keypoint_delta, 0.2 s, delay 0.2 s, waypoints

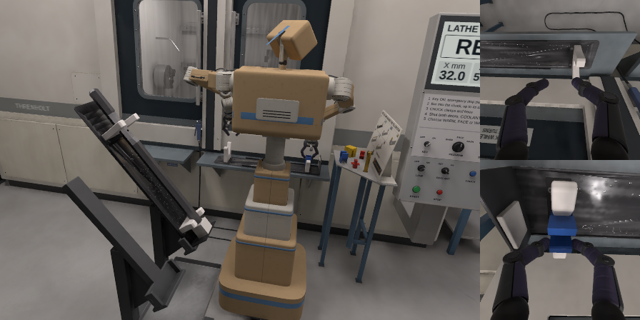R 491 773 1880, 5 95 30, -98 -1 20, 32, tips 0 -23 146, 0 25 146. L -25 629 1870, 14 93 35, -98 8 19, 37, tips 0 28 146, 0 -26 147. Base. Camera 1525, 2 40 92, 100 -4 0

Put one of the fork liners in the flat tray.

R501494501509501498489501501t500493500i500506500 L501499501504501497495502499i500500500 B501500499
